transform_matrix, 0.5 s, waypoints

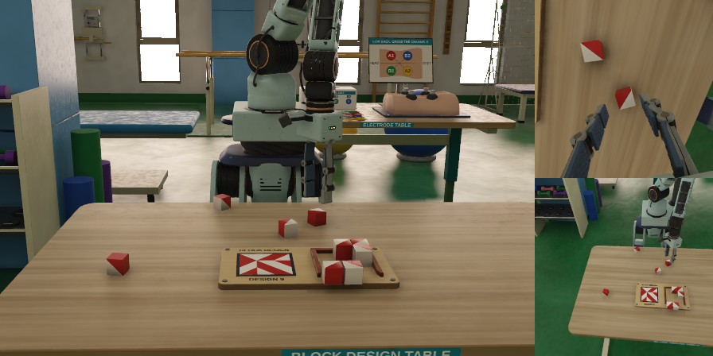R 340 94 81, 1 1 -100, -88 -47 -1, 56. Base. Camera 1600 -66 446, -97 3 -26, 3 100 1
matrix: 0.472 -0.881 0.006 0.340 -0.881 -0.472 0.007 0.094 -0.003 -0.009 -1.000 0.081; gripper: 0.056
base: 0.000 0.000 0.000

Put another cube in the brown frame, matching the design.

matrix: 0.473 -0.881 0.004 0.337 -0.881 -0.473 -0.002 0.094 0.004 -0.003 -1.000 0.034
